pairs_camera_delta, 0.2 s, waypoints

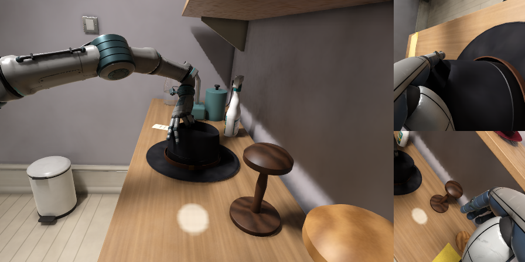R -211 -169 237, -8 91 40, 90 -11 42, 93, tips 15 -10 122, 21 103 119, 4 105 123, -13 105 119, -28 101 98. L -35 7 831, 34 89 29, 46 -43 77, 93, tips 7 7 121, 27 -141 92, 3 -130 113, -8 -26 68, -19 -29 65. Camera 1249, 8 -91 -40

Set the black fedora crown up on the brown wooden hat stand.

R: position x=+0 y=+0 z=+0 | L: position x=+1 y=-15 z=-6 rotation rx=+0.5 ry=-0.1 rz=-0.7 grip=-1 thumb thumb_x=-3 thumb_y=-13 thumb_z=+0 index index_x=+0 index_y=+0 index_z=+0 middle middle_x=+1 middle_y=+16 middle_z=+8 ring ring_x=+0 ring_y=+0 ring_z=+1 little little_x=+2 little_y=+0 little_z=+0
